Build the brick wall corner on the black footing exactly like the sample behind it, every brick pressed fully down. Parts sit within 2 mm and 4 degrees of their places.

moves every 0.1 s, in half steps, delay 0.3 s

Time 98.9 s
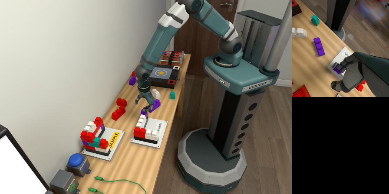C540 R482679448443580518576560476039t515518624i521573625m504572624e542552462

R502508500i500507501m500508502
R508508498i500508501m500509502
R514510496i500508501m500510502
R512510498i500509501
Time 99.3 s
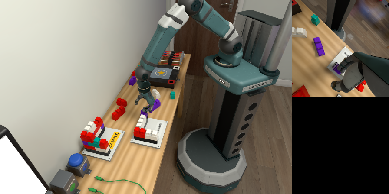C540 R482680448443580518576560476038t515519624i521571624m504571624e542553461

Rm500510502
Ri500509501m500509502
Ri500510501m500510503
R502510500
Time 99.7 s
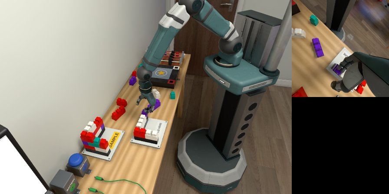C540 R484680448443580518576560476040t515519624i521573625m504573624e543552461

R502520500i500510501m500510503
R502530500i500511501
R496540502m500512503
R488544504i500515502m500515504
R488536504i500516502m500517504
Ri500517502m499518504
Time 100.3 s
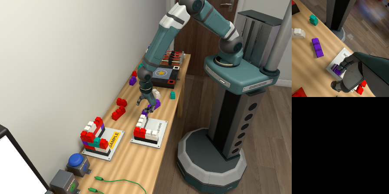C540 R485681447443580518576560476036t515519624i521570624m504570624e541553460

Ri500518502m499519504
Ri500519501
R494524504t500495500i500525500m499525503
R492502510500502502500i501527500m499527503
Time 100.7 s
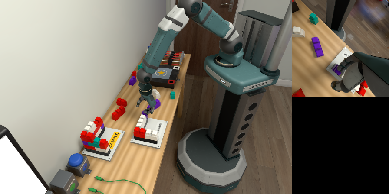C540 R484683448443580518577560476037t515519624i521570625m504570624e540555460

R490482524498504504500i501528499m499528502
R487482566498510508500i501524499m500524501
R482490606496514514500i501515498
R476498626494514524500i500491501m501507500
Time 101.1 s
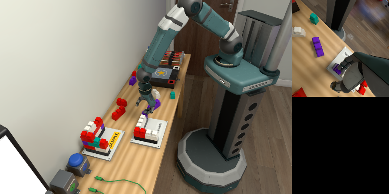C540 R483682448443580519576560476047t515516624i520577625m504577625e541554461

R476502630497514530500i500482501m501488499
R478500628499512534500i500483501m500482499
R476502630503510532500i500490500m500483499
R474502632506510522500
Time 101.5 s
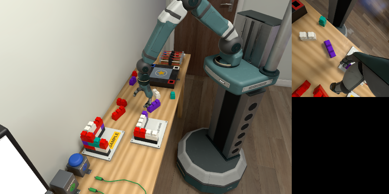C540 R478679470435573522565568467069t515514624i521594625m504600626e542549475

R474502632506508510500
R472498632506508494500
R470498633504508480500
R470498633499506470500
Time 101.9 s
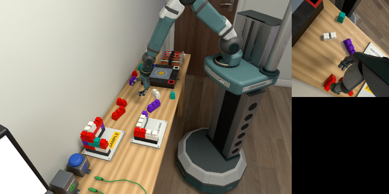C540 R472679497425559529549579464053t515514624i521581625m504581625e541549488

R470502633495506468500
R470514629494508472500
R474526616494508478500
R481540582496504486500
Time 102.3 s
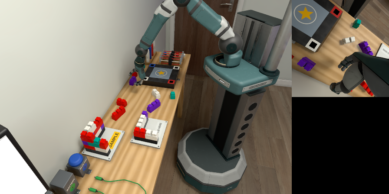C540 R467679524437570533560571463052t515514624i521580625m504581625e537557502

R489546544498502494500
R496532516
hold
R500500500
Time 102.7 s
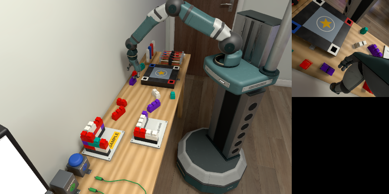C540 R462686546449580532568560458052t515514624i521580625m504581625e531572513

hold
R498504500
R498524498500498500500
R498546498t500504500i500495500m500495500
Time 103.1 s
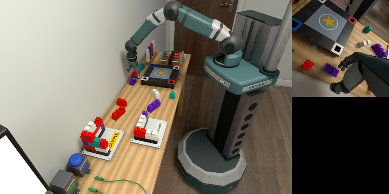C540 R462689547449580532568560457052t515514624i521580625m504581625e530573513

R498556500
R500552500i500495500m500495500
R500540500t500504500i500495500m500495500
R500528500i500495500m500495500
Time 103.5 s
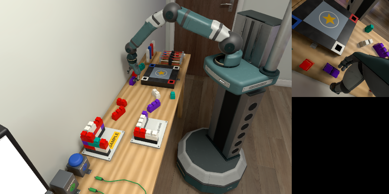C540 R462695547449580532568560458048t515515624i521578625m504578625e528579514

R500514500t500504500i500495500m500495500
Rt500504500i500495500m500495500
Rt500499500i500495500m500501500
Rt500503500i500498500m500499500
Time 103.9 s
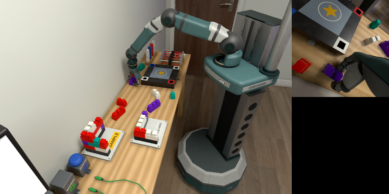C540 R462703547449580532568560458039t515519624i521572625m504572625e527584514

Rt501511499i500495499m500497499
Rt501520496i500491497m500494498
Rt502521495i500489497m500493498
Rt501518495i499488496m500492498
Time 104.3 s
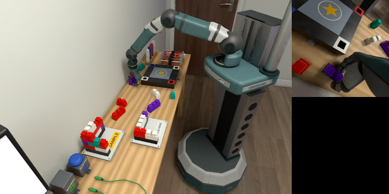C540 R462703547449580532568560458038t515518624i521569626m504572625e527583514

Ri499488497
hold
hold
hold
